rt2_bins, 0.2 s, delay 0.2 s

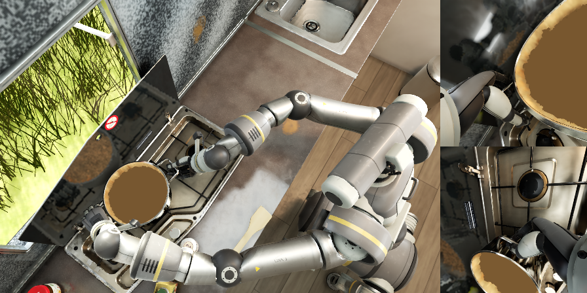R 766 290 1026, 73 66 -18, 2 -29 -96, 0, tips 12 41 101, 18 44 106, 3 37 103, -10 38 103, -24 42 92. L 839 539 1006, 18 11 -98, -95 27 -14, 58, tips 13 -2 105, 18 -76 105, 4 -68 104, -11 -72 102, -23 -71 92. Camera 452 425 1933, 22 -29 -93, -83 -56 -2

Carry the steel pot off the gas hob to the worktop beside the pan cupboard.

0 125 127 135 128 128 128 255 128 128 128 128 128 128 128 128 128 128 128 128 128 128 128 126 128 137 128 128 128 120 128 128 128 128 128 128 128 128 128 128 128 128 128 128 128
